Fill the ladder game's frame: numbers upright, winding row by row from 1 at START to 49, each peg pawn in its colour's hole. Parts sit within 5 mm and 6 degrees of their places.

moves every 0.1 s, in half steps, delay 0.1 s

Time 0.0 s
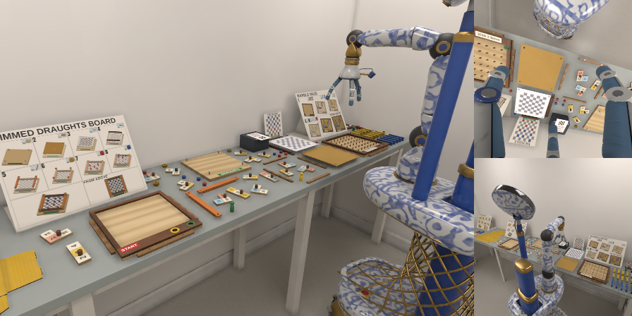C521 R624555588500600500411500454142t500418647i571541647m429541647e686498536

hold
R508500508t500506500i495497500m505497500
R522500519t500512500i490494500m510494500
R546498538500502500500i490494500m510494500
R569498557500506500500t500509499i491495499m509495499
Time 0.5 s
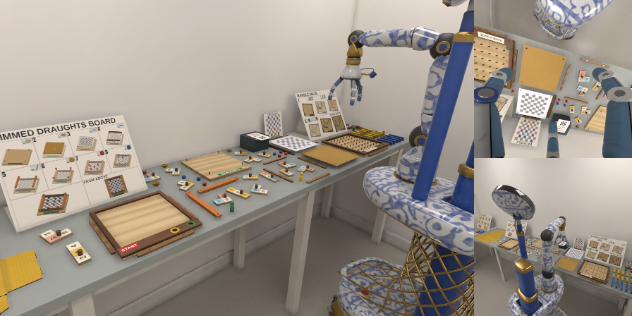C521 R627555591500600500411500454131t500427647i564537647m436537647e687498536

R585500570500512500500t500506500i491495500m509495500
R593500576500518500500t500506500i490495500m510495500
R596500580501522498500t500506500i490494500m510494500
R596500580501526498500t500507500i490494500m510494500
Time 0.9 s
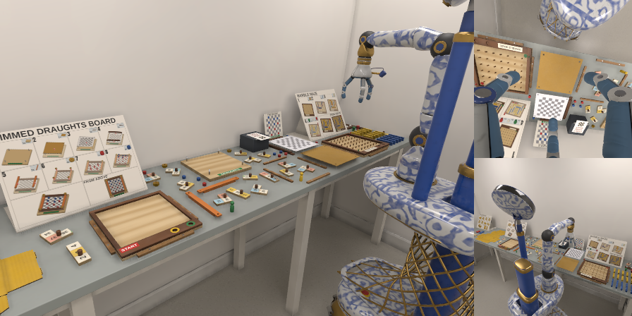C521 R648555609499600499406499466105t500436647i551530647m449530647e688498538

R596500580501528498500t500507500i490494500m510494500
R596500580501528498500t500508500i490494500m510494500
R594500579501528498500t500508500i490494500m510494500
R596500580503528499500t500509500i490494500m510494500
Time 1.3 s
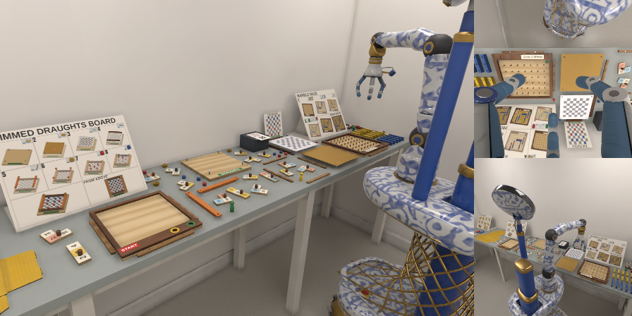C521 R668555627499600499401499486082t500445647i540523647m460523647e685499548

R596500580503528499500t500509500i489494500m511494500
R597500582501528498500t500509500i489494500m511494500
R593504581501528498500t500512500i489494500m511494500
R594508579503528499500t500512500i489494500m511494500
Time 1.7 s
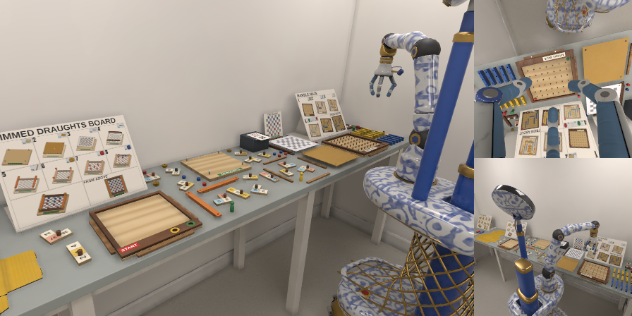C521 R686555642499600499400499504059t500455647i529517647m471517647e684502560

R589528575503528499500t500512500i490494500m510494500
R579558568501528498500t500512500i495497500m505497500
R563584554501528498500t500512500i496497500m504497500
R546602540503528499500t500509500m501499500
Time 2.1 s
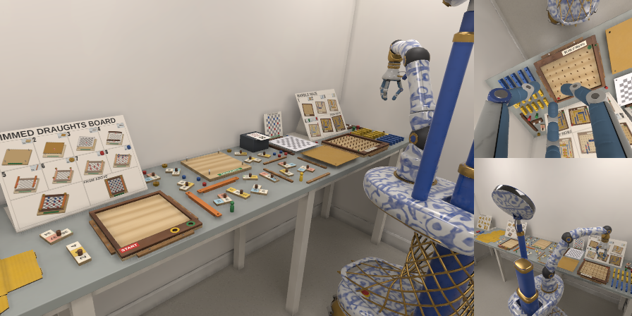C521 R706566659500600499404500527033t500472647i519511647m481511647e688512580

R532616527503526499500t500506497i489494495m511494495
R520622520501524498500t500502500i499500500m501500500
R512620512501518498500t500503499i496498498m504498498
R506614507503514499500t500509498i493496496m508495496e489520524
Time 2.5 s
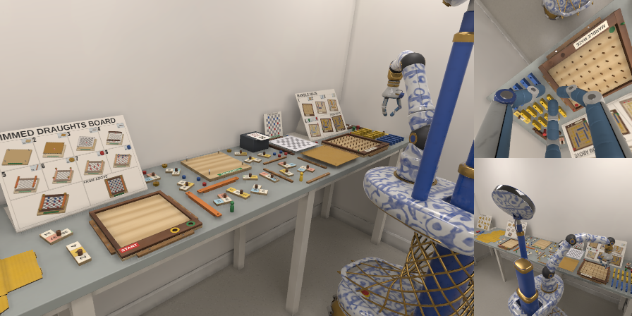C521 R711589663500600499409500542021t500477646i514508645m486508645e688516586

R501594503t500501501i503502501m497501501
R500572500500504500500t500500501i501500500m499500500
R500544500i507504503m493504503
R500518500
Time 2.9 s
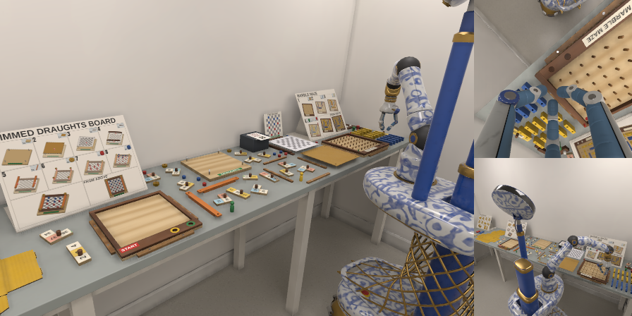C521 R712608664500600499412500547020t500480646i514508645m485508645e687520591

R498502499
hold
R500500500
R500496500
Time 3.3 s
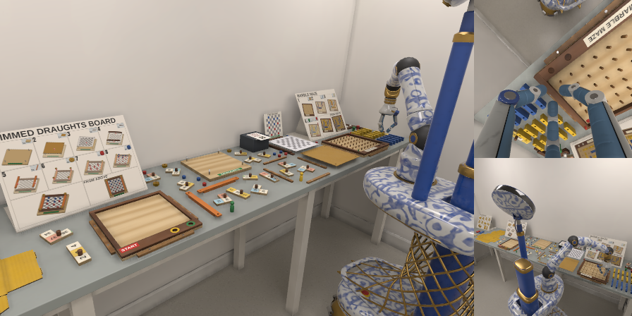C521 R712608664500600499411500547024t500480646i517510646m483510646e687520591

R500484500e498482499
R500466500e498464499
R500454500e498454499
R500448500e499452497
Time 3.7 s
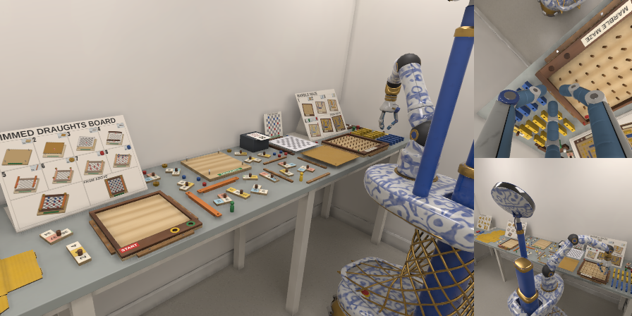C521 R712602664500600500412500547024t500480646i517510646m483510646e687514591

R500446500e500452496
R500452500e499454497
R500456500e498456499
R500458500e500456500
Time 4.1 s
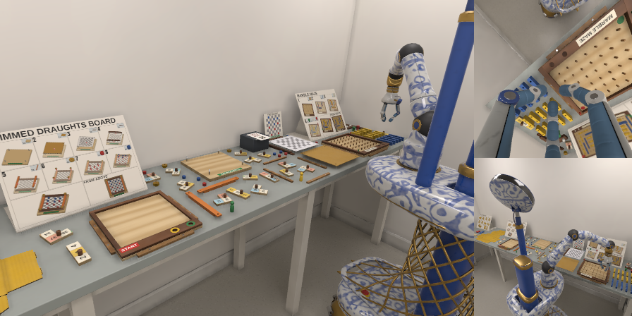C521 R712591664500600500412500547024t500480646i517510646m483510646e687504591

R500456500e501456498
R500462500e500458500
R500476500e499466502
R500492500
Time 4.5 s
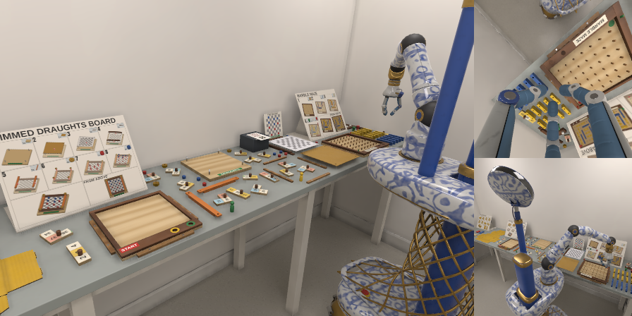C521 R712583664500600500411500547024t500480646i517510646m483510646e687497591

hold
hold
hold
hold
B501499500
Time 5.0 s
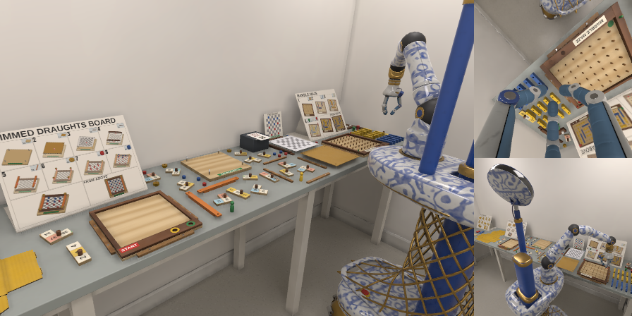C521 R712583664500600499411500547024t500480646i517510646m483510646e687495591

B504496503
B510490506
B517482510
R501502503500500500500 B524476514
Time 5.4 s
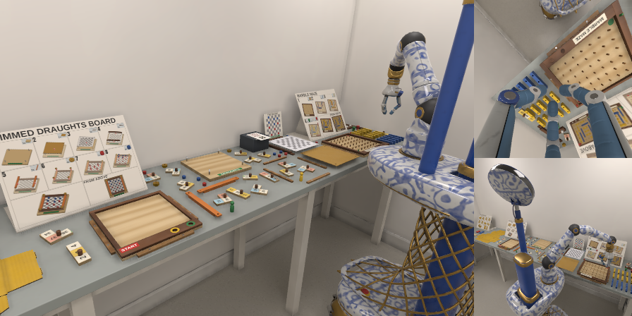C521 R711583666500600500411500546024t500480646i517510646m483510646e687495594

B530471517
B534466520
R499500502 B538462522
B542459524
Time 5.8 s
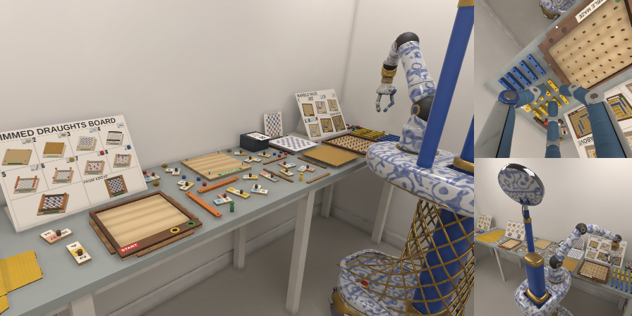C521 R709583684500600500409500541024t500480646i517510646m483510646e689495609

B544457525
B545456526
B545456527
B544457526
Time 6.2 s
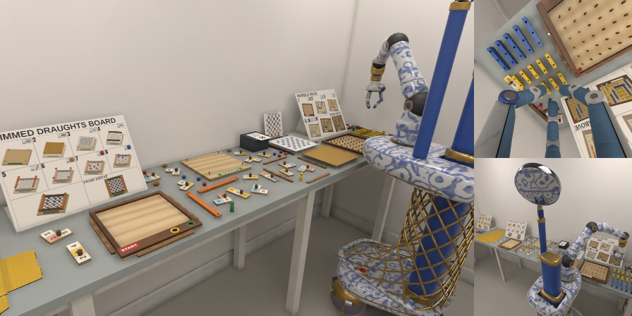C521 R704583709500600500406500534024t500480646i517510646m483510646e690495634

B542458524
B539462522
B535466520
B531470518
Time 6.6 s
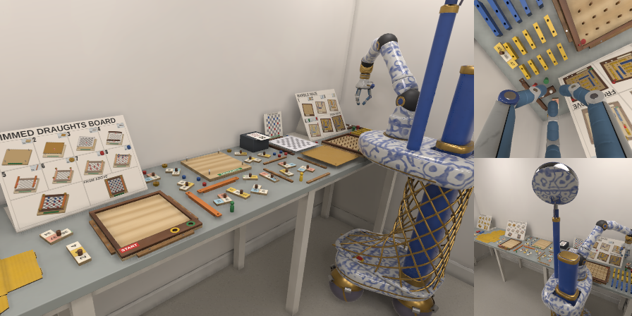C521 R698583734500600499404500527024t500480646i517510646m483510646e689495658

B524475515
B519481511
B512488507
B506494503
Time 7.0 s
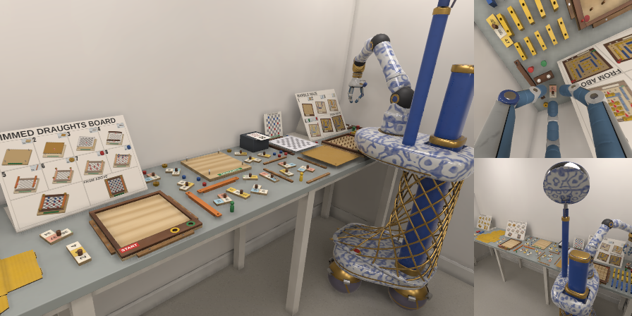C521 R693583749500600499403500523024t500480646i517510646m483510646e687495672

hold
hold
hold
hold
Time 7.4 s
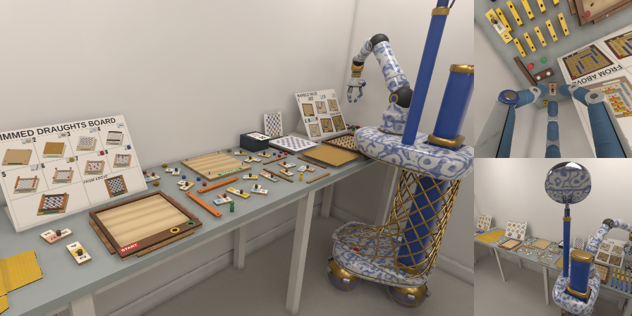C521 R692583751500600500403500522024t500480646i517510646m483510646e687495674

hold
R500510509
R500526524
R506546544500504500500
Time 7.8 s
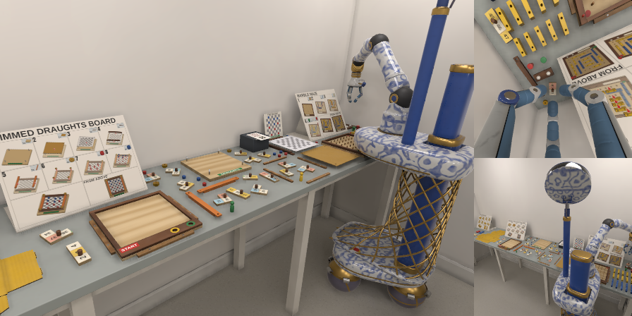C521 R692585752500600500403500522024t500480646i517510646m483510646e687497677

R513564560500508500500
R509578569500508500500
R501584572502508501500
R487584564502508501500
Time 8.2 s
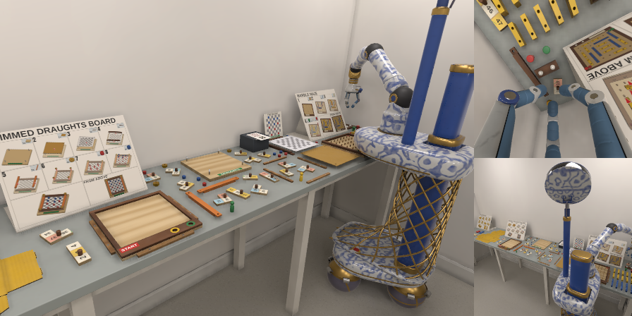C521 R693597763500600499404501526024t500480646i517510646m483510646e688509687

R472582553503508499500
R465570535
R464554517502502501500
R475538506
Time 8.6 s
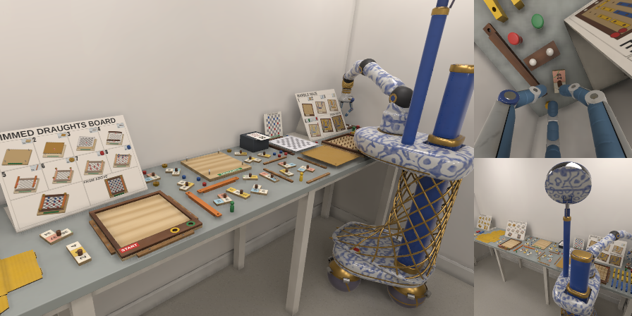C521 R688615775501600499405501532024t500480646i517510646m483510646e687531698

R488526503
R496512500
hold
hold
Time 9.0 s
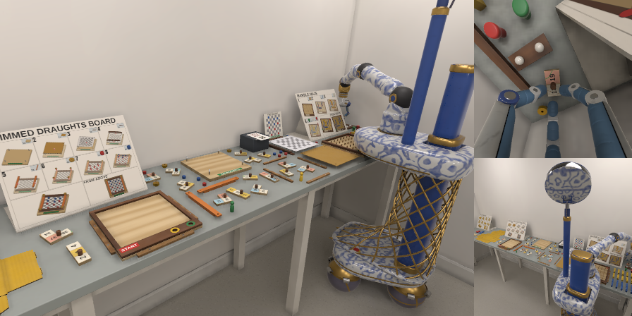C521 R685620775500600499405500532024t500480646i517510646m483510646e686533698

hold
hold
R501518503
R501536503502500501500t500502500i499499500m502499500
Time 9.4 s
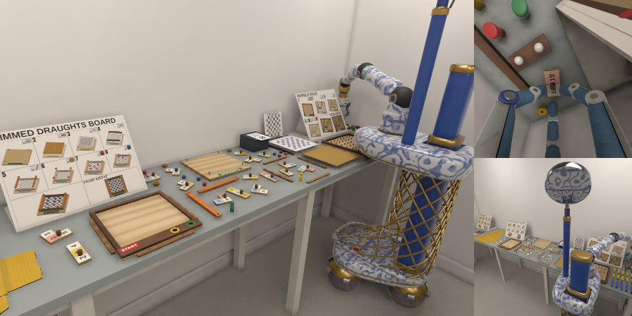C521 R685620775500600499405500532024t500480646i517510646m483510646e686532698

R499540502t500505500i494496500m504498500
R500532500i492495500
R500520500t500505500i496498500m504498500
Rt500504500i496498500m504498500
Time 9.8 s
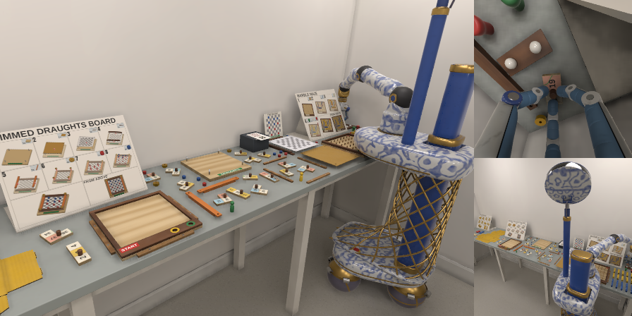C521 R685628776500600500405500532015t500484646i512507646m486508646e687537699

Rt500504500m504498500
Rt500502499i497498499m502499499
Rt500508496i489494494m510494494
Rt500513492i482490488m517490488
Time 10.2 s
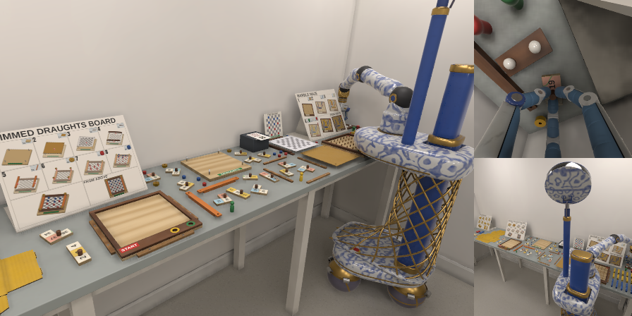C521 R685629776500600500405500532009t500487646i511506647m488507646e687537699

Rt500513493i482490488m517490489
hold
R500496500t500513493i482490488m518490489
R503482499
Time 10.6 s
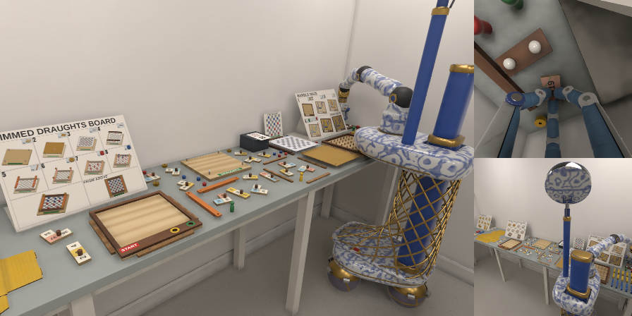C521 R685628776500600500405500532006t500489645i509505645m490506645e687537699

R510462493
R530442476500498500500
R551430455500494500500e504410467
R556432429498488499500
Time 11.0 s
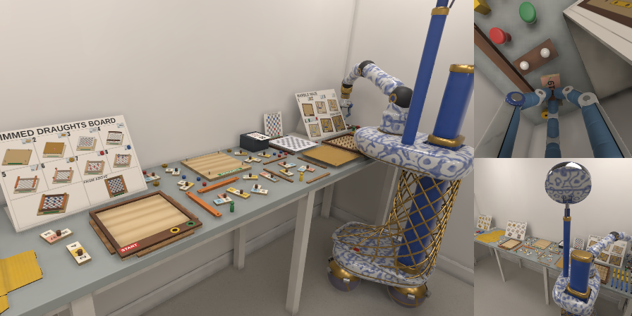C521 R689619772500600501405499531006t500489645i509505645m490506645e687529697

R547442409498482499500
R516456395498474499500
R479468390498470499500
R447478393498468499500
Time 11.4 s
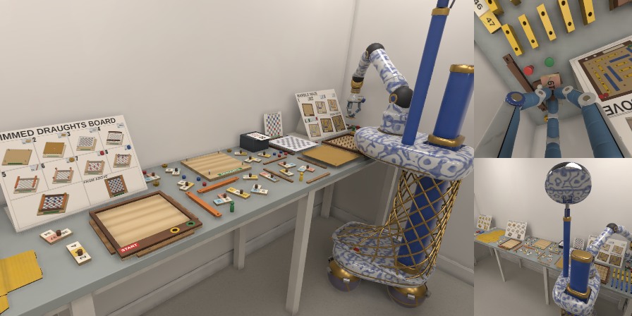C521 R696608753499600501401499516006t500489645i509505645m490506645e688506685

R428486400498468499500
R414494407496468498500
R410498412496468498500
R406500417498468499500
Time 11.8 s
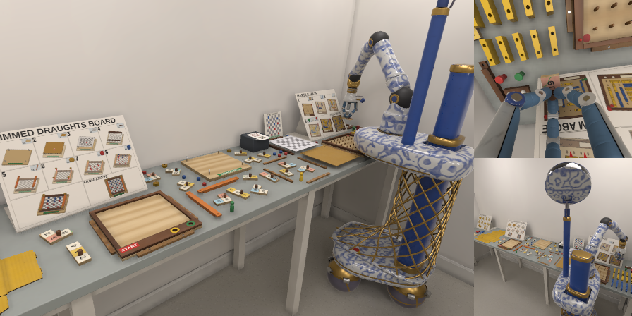C521 R681606731500600501400500492006t500489645i509505645m490506645e684492670

R405500418498468499500e468476449
R405502418497470501500e468480453
R406504417497468501500
R408504415500468500500
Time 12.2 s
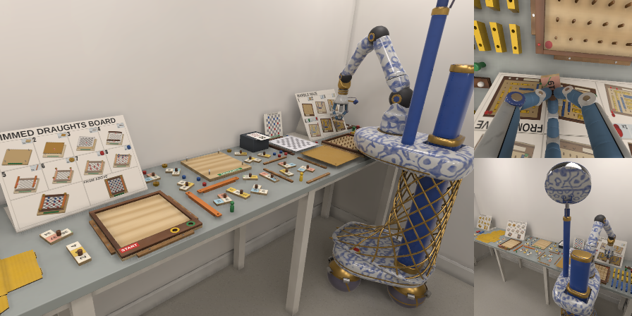C521 R658606711500600500406500466006t500489645i509505645m490506645e677486656

R410504416500470500500
R413504411497472501500
R417504411497474501500
R427504413499478502500
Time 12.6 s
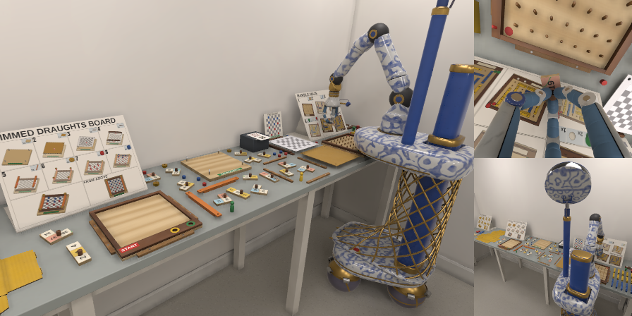C521 R642607694500600500414500449006t500489645i509505645m490506645e673484649

R435506414500486500500
R450504430500492500500i482491488m516490489
R466502448
R484500473
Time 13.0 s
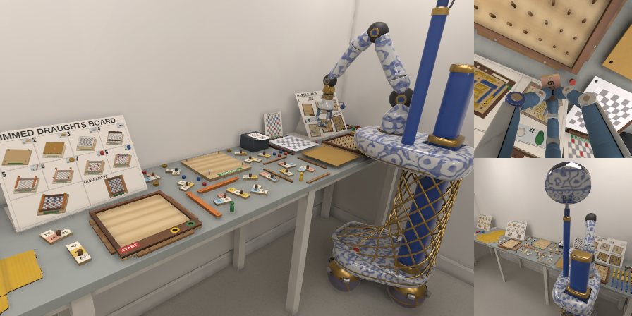C521 R629608676501600501420501441006t500489645i509505645m490506645e669483641

R494500493
hold
hold
hold
B499502500
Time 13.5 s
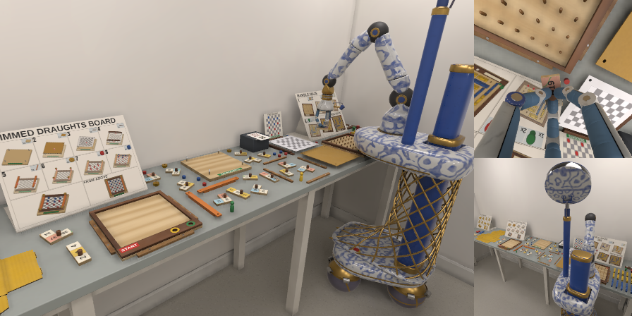C521 R628608675500600501419501441006t500489645i509505645m490506645e668483641

B498505500
B497509500
B496512500
B495515500
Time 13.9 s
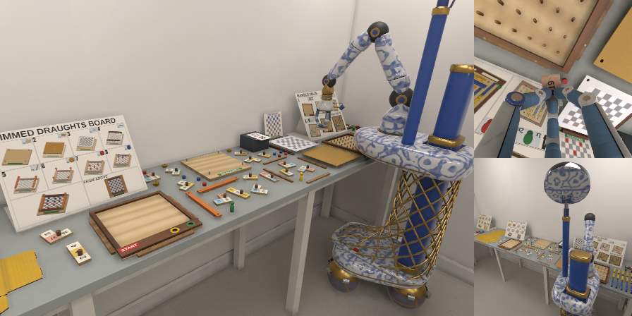C521 R627608673500600501419500441006t500489645i509505645m490506645e667483639

B494518500
B492522500
B491525500
B490528500
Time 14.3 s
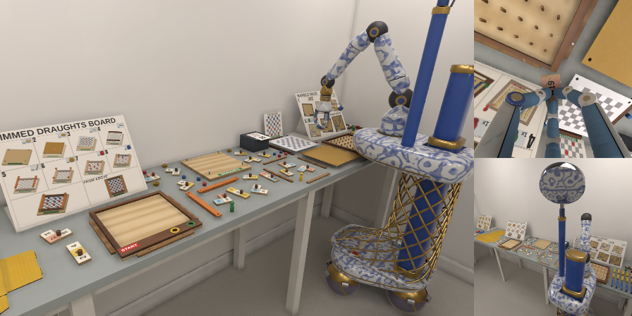C521 R623608666500600500419500441006t500489645i509505645m490506645e663483632

B490531500
B489534499
B488536499
B487538500
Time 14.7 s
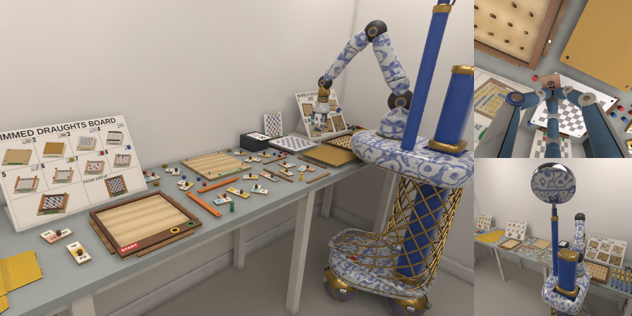C521 R617608654500600501419500441006t500489645i509505645m490506645e657483619

B486540500
B485542500
B485544500
B485545500
